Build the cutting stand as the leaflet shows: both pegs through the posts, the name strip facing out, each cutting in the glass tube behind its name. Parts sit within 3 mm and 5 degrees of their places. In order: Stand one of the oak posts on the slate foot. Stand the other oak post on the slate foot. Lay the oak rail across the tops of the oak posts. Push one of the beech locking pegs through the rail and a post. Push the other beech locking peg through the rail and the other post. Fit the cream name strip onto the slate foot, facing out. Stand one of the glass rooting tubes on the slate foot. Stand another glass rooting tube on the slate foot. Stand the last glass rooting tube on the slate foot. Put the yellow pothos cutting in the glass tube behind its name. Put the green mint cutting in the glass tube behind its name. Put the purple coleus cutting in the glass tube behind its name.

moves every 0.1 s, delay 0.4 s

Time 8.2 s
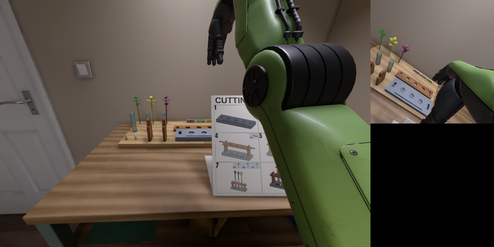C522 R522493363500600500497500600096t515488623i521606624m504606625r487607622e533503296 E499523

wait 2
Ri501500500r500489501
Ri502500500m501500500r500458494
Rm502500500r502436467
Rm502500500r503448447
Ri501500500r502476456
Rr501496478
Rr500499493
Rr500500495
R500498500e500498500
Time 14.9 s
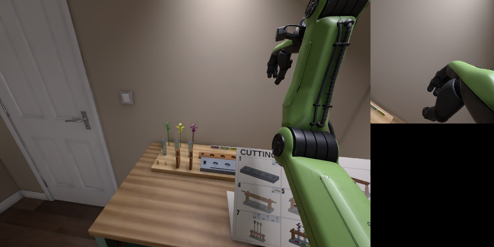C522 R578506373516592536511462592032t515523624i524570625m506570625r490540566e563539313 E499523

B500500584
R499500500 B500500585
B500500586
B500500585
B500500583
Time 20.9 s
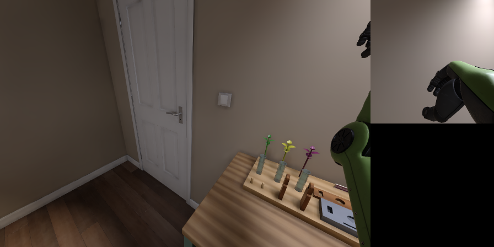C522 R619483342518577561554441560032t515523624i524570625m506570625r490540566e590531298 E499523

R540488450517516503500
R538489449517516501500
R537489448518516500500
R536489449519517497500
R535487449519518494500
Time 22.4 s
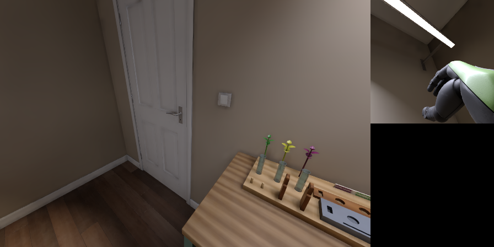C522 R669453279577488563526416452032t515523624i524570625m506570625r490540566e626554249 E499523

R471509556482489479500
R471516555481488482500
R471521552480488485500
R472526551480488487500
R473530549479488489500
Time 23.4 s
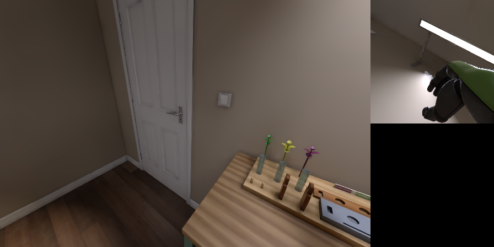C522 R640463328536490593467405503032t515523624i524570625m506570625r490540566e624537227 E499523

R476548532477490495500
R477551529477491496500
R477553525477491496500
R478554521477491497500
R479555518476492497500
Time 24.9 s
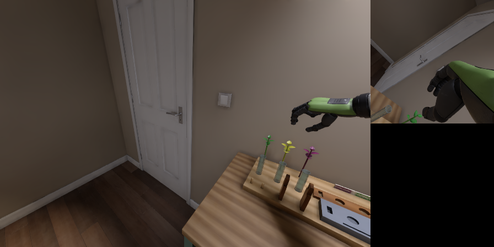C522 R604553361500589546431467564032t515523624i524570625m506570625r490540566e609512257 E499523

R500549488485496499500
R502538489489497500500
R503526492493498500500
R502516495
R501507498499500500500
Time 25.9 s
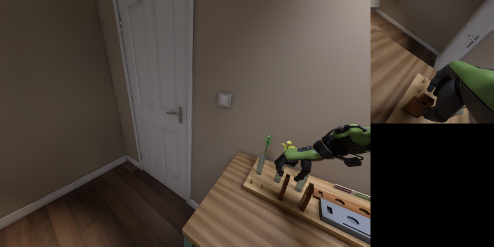C522 R601595351499600500423499563032t515523624i524570625m506570625r490540566e606520274 E499523

R499512499
R499513500500500499500e501505502
R500512500
R500509500501501499500
R499507499
R500502500500500500500
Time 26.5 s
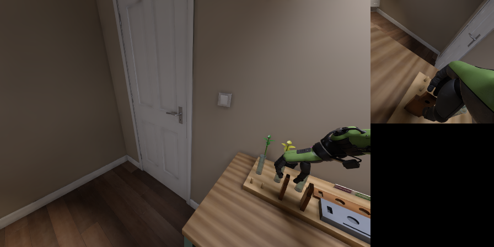C522 R601597351499600499423499564032t515523624i524570625m506570625r490540566e606521274 E499523

hold
Rt500505500i500496500m500496500
Rm500495500
Rt500505500i500495500m500495500
Rt500505500i500495500m500495500
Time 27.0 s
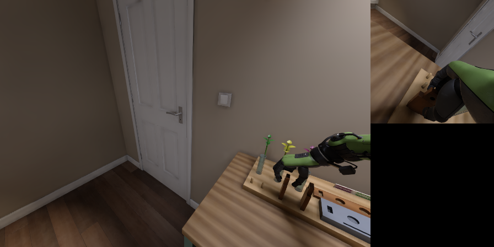C522 R601602351500600500423500564032t515523624i524570625m506570625r490540566e606522274 E499523

Rt500504500i500495500m500495500
Rt500504500i500495500m500495500
Rt500504500i500495500m500495500
Rt500504500i500495500m500495500
Rt500504500i500495500m500495500
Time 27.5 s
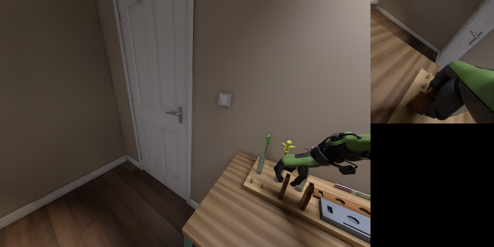C522 R601602351500600500423500564018t515530624i524563625m506562625r490540566e606522274 E499523

Rt499500500i500495500m500499500
Rt500503499i500499500m500498499
Rt501511497i499497499m500496498r500500499
Rt502519494i498494497m500492496r500500497
Rt502522492i498491496m500490495
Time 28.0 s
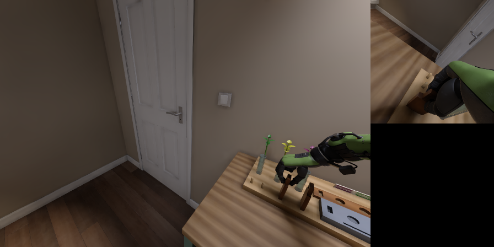C522 R601602351500600500423500564009t515533625i524557626m506557626r490540566e606522275 E499523

Ri498490496r500500497
Ri498489496m499489495r500500497
hold
Rr500500497
hold
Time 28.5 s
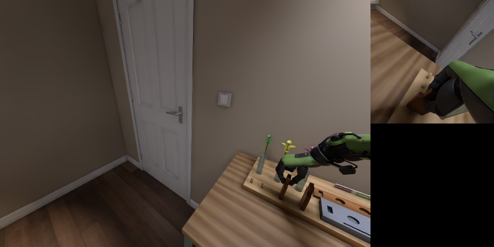C522 R601602351500600500423500564007t516535624i523557625m507557625r490540563e606522274 E499523

Rr500501497
R500499500
R500496500e499496501
R500490500r500501498e499490501
R499484500e499483501
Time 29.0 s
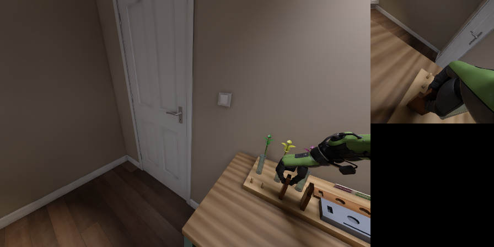C522 R601602351500600500423500564007t516535624i523557625m507557625r490540559e606522274 E499523

R499478500e499479500
R499473500e499477500
R500473500e499476500
R500475500e499477500
R500478500e500478500
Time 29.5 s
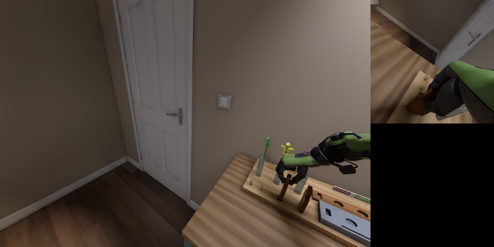C522 R601601351500600500423500564007t516535624i523557625m507557625r490542556e606523274 E499523

R499477499e500478500
R499478499e500478500
R500477499e500477500
R500477500e500478500
R500478500e499478500
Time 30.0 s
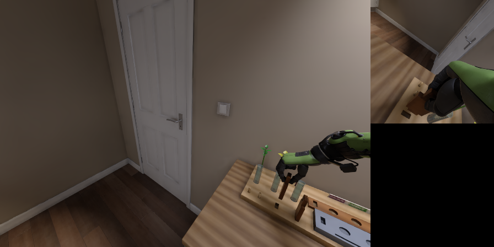C522 R601600351500600500423500564007t516535624i523557625m507557625r490542556e606522274 E499523

R499477500e500478500
R499478500e500478500
R500481500e500479501
R500487499e500483501
R500493500e500490501
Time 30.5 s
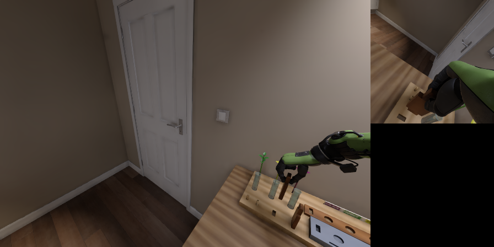C522 R600600351500600500423500564007t516535624i523557625m507557626r490542556e606523274 E499523

R500498500
R500500500500500500500
hold
hold
R507497500
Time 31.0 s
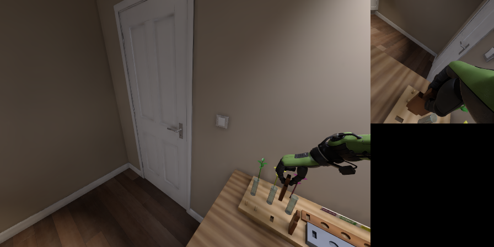C522 R601602351500600500423500564007t516535624i523557625m507557626r490542556e606522275 E499523

R516496499
R528499497
R537504494501498498500
R545512488502498498500
R548521481503498498500
R540531474501499500500
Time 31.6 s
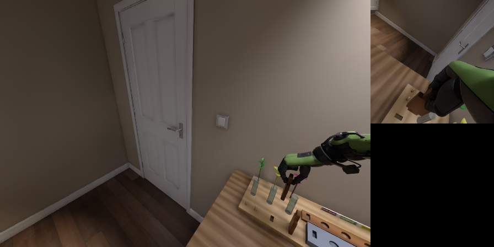C522 R605601350500600500423500564007t516535624i523557625m507557626r490542556e608524274 E499523

R528538470498499501500
R516539473497499500500
R507535480497500499500
R502526488497501499500
R500517493
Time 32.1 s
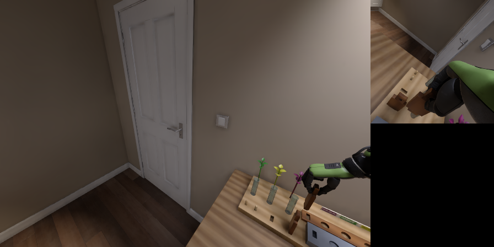C522 R627612341501600503421499562007t516535624i523557625m507557625r490542556e615537270 E499523

R500509497499500499500
hold
hold
R499499500
hold
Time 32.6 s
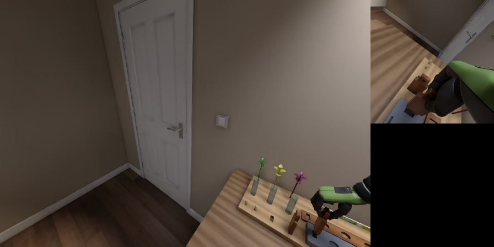C522 R630627332501600498421502562007t516535624i523557625m507557626r490542556e618542268 E499523

R499501500
R500502500
hold
hold
hold
R500497501
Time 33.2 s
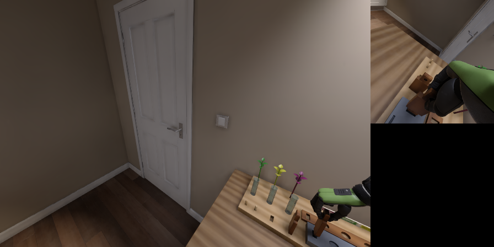C522 R630627332502600498421502562007t516535624i523557625m507557626r490542556e618542269 E499523

R500494501501500501500
R500495501
hold
hold
hold
R500505500e500507500
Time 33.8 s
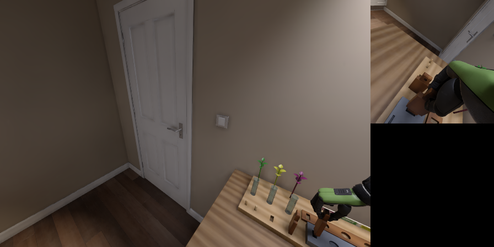C522 R630626333501600499421501562007t516535624i523557625m507557626r490542556e618542268 E499523

R500513500e500515500
R500518500e500520500
R500517501e500519500
R500512500e500513500
R499504500e500506500
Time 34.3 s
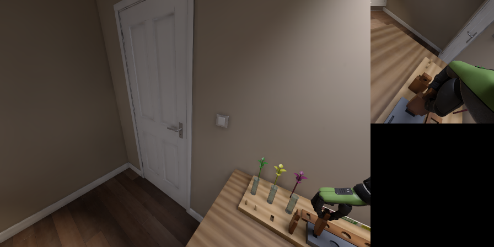C522 R630626332501600499421501562007t516535624i523557625m507557626r490542556e618542268 E499523

Rt500519493i499490496r500501500
R500502500
hold
hold
Rt500511496i499495498m499494497
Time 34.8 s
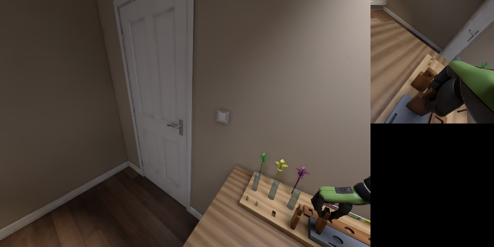C522 R631625333501600499421501562006t516535624i524557625m507557625r490542556e618542268 E499523

Rt500501500i500499500m500499500
Rt500499500i500501500m500501500
Rt500498500i500503500m500503500
Rt500497500i500504500m500504500
Rt500494500i500508500m500509500r500499502
Rt500492500i499509500m500510500r500499505
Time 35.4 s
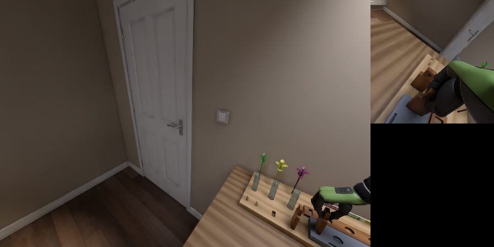C522 R630625333501600499421501562009t516533625i525557625m506557626r490543556e618542268 E499523

Rt500494500r500497507
Rt500497500r500498506
Rr500499505
hold
hold
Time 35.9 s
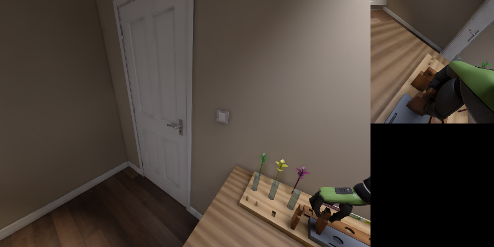C522 R630626333501600499421501562025t515526625i524566625m506567625r490542559e618542268 E499523

Rr500500501
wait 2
R500498500
R500493500e500494500
R499485500e500485500
R499478500e500478500
R499473499e500477500
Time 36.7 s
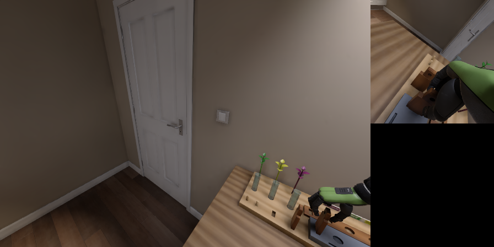C522 R630625333501600499421501562029t515524625i524568625m506569625r490540566e618542268 E499523

R499471499e500476500
R499474499e500477500
R500476499e500477500
R500476499e500478500
R499476499e500477500
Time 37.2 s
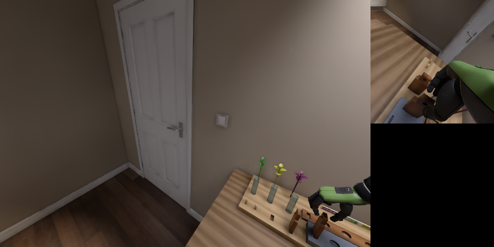C522 R630624333500600499421501562029t515524625i524568625m506569625r490540566e618540268 E499523

R499479499e500478500
R499485499e500481500
R499492499
hold
hold
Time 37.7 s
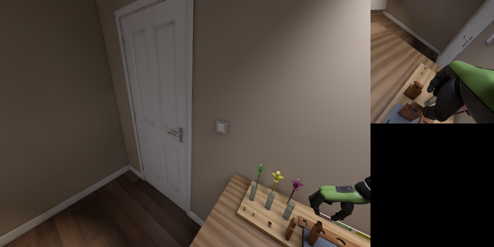C522 R630624333500600499421501562029t515524625i524568625m506569625r490540566e618540268 E499523

hold
hold
R495503502502500499500t500499500i500502500m500501500
R489507505504500499500
R482510507506500499500
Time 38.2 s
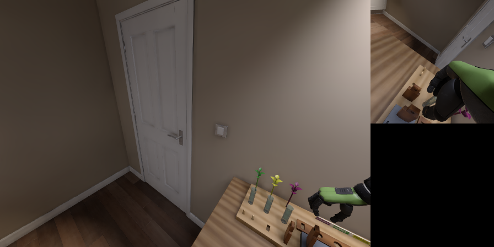C522 R630625333501600499421501562029t515524625i524568625m506569625r490540566e618542268 E499523

R476510509508499498500
R472509510509499498500
R472507509509499498500
R477505506507500498500
R485503504505500499500
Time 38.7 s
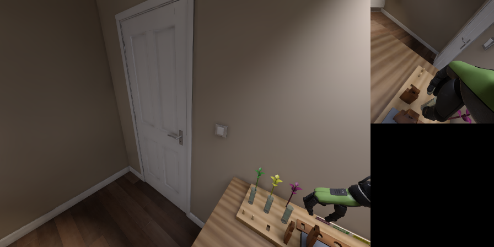C522 R625629335502600506421498562031t515524625i524570625m506570625r490540566e618542266 E499523

R492501502
hold
R500499500
hold
R500500500
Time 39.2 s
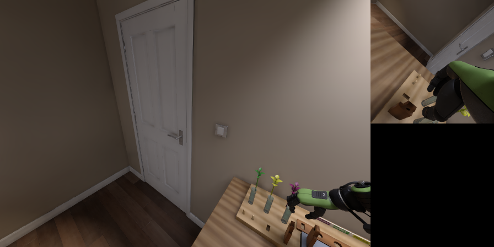C522 R614632339505598518421494560032t515524625i524570625m506570626r490540566e620541263 E499523

R500505500e500505499
R500513500e500513499
R500521500e500520499
R500526501e500523499
R500528501e501524499
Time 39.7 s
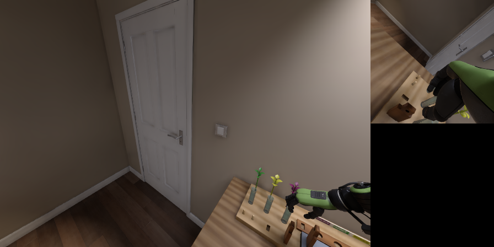C522 R614632339505598518421493560032t515524625i524570625m506570626r490540566e620542263 E499523

R500526501e500524499
R499521501e500522499
R499514501e500517500
R500505501
hold
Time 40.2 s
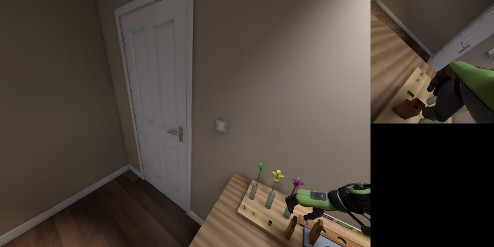C522 R614633339506598518421494561032t515524625i524570625m506570626r490540566e620543263 E499523

hold
hold
hold
R500503500501500499500
R499506500502500498500
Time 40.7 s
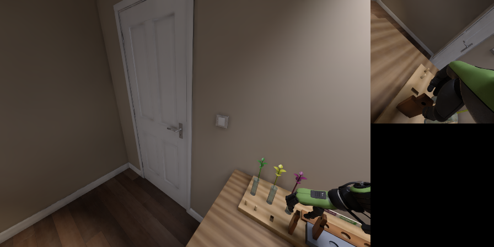C522 R613631339505598518420493560032t515524625i524570625m506570626r490540566e620541263 E499523

R499508500502501497500
R499508500501502497500
R499508500501502497500
R499509500501502496500
R499509499501502496500
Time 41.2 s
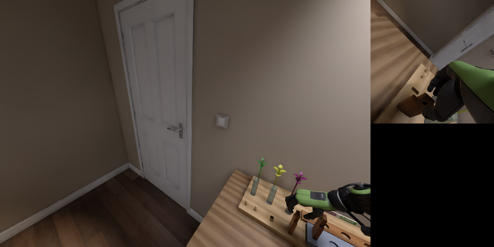C522 R613633339507598520420494560032t515524625i524570625m506570626r490540566e620542263 E499523

R499508499501502496500
R499506500500502497500
R499505500500501497500
hold
hold
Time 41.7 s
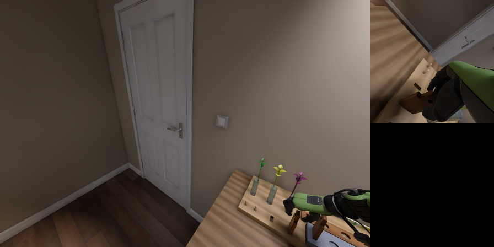C522 R613638339514597521423498563032t515524625i524570625m506570626r490540566e620543263 E499523

hold
Rt500506500i500495500m500495500
hold
Rt500506500i500495500m500494500
Rt500505500i500495500m500494500
Rt500505500i500495500m500494500
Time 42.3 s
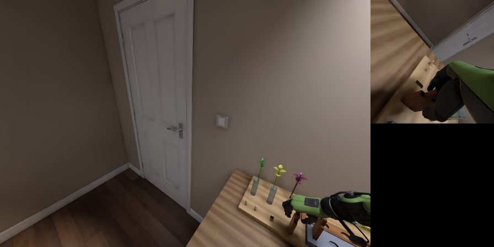C522 R613639339517596521423500564031t515524625i524570625m506570625r490540566e620543263 E499523

Rt500505500i500495500m500494500
Rt500505500i500495500m500494500
Rt500505500i500495500m500494500
Rt500501499i500495500m500499499
Rt500506498i500498499m500497498
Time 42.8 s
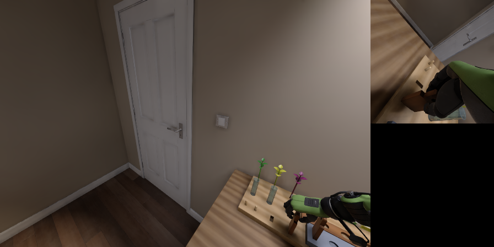C522 R613639339517596521423500564014t515533625i524562625m506560626r490540566e620543263 E499523

Rt501514496i499496498m499494497r500500498
Rt502521493i498493497m499490496r500500497
Rt502522491i498491496m499489495
Rt502521492i498490496r500500497
Rr500500497
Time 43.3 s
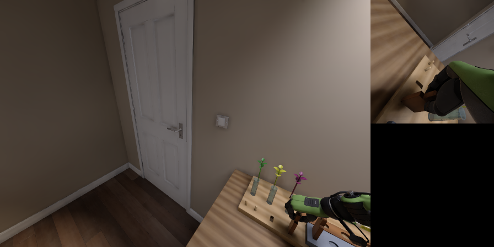C522 R613639339517596521423500564009t515534625i524558626m507558626r490540566e620543263 E499523

hold
Rr500501497
R499498500
R500492500e500492500
R500485500r500501497e500485500
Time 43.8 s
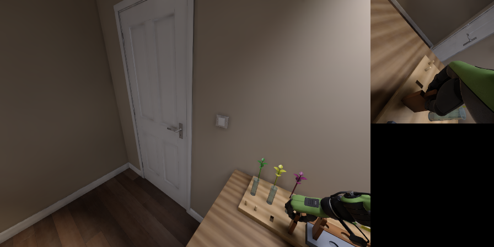C522 R613639339517596521423500564007t516536624i524558625m506557626r490540561e620543263 E499523

R499484499e500484500
R499490499e500490500
hold
hold
hold
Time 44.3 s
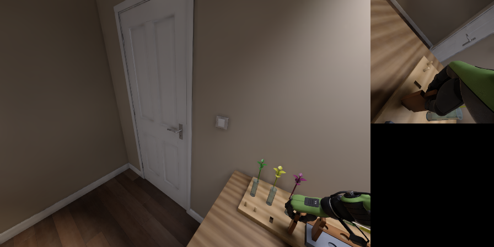C522 R613639339517596521423500564007t516536624i524558625m506557626r490542557e620542263 E499523

hold
R505496503501502500500
R512491507502504500500
R521486511504506500500
R528481513505507500500
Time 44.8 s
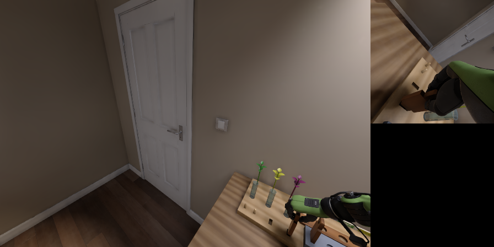C522 R613640339517596521423500564007t516536624i524558625m506557626r490542556e620543263 E499523

R538476513505508500500
R545472511506509500500
R551472504505507501500t501520493r500501499
R554475494504505501500
R555481482502501500500
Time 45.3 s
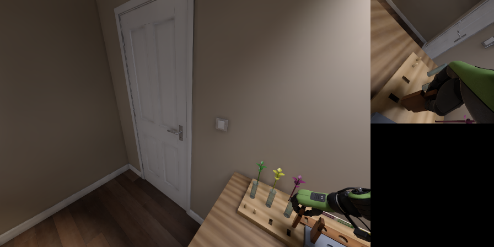C522 R623633344519595525429496571007t516536624i524558625m506557626r490542556e621543261 E499523

R553487472501499499500
R548493464499497498500
R542497458498495498500
R536500452496493498500
R530503448495492499500
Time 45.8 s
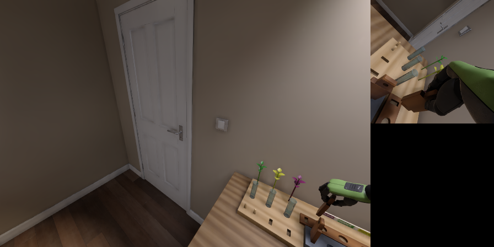C522 R651620341521593530435490576007t515536625i524558625m506557626r490543555e623547256 E499523

R523505445495491500500
R516505445494491501500
R511504451494492501500
R507504460495494501500
R504503472497496500500
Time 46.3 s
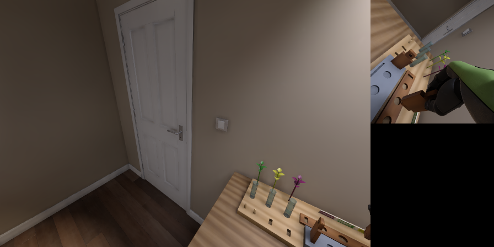C522 R671619317519594528427495569007t515536625i524558625m506557626r490543555e625555251 E499523

R502502481498497500500
R500501490498498500500
hold
hold
R499500501
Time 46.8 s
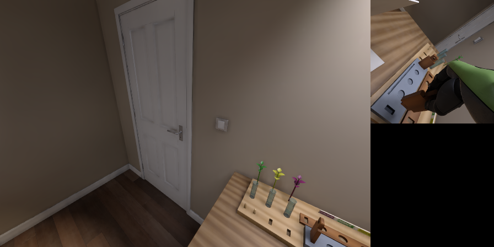C522 R676621296515596524420498560007t515536625i524558625m506557626r490543555e626559247 E499523

hold
R500505500e500506500
R500513500e500514500
R500520500e500521500
R500523500e500523500
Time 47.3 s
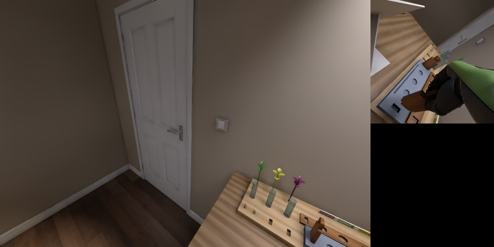C522 R676622294515596522420499559007t515536625i524558625m506557626r490543555e626559247 E499523

R500521500t500520492e500522500
R500514500e500515500
hold
hold
hold
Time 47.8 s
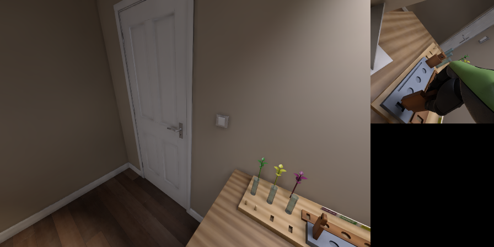C522 R676622294515596522420499559007t515536625i524558625m506557626r490543555e626561247 E499523

hold
hold
R499503500
R498506500501501500500
R499507500
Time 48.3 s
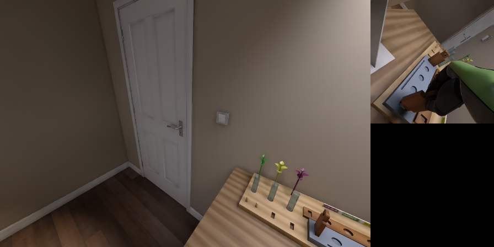C522 R676622294515596522420499559007t515536624i524558625m506557626r490543555e626559248 E499523

R499507500
R499507500
R499507500500500499500
R499506500
R499506499
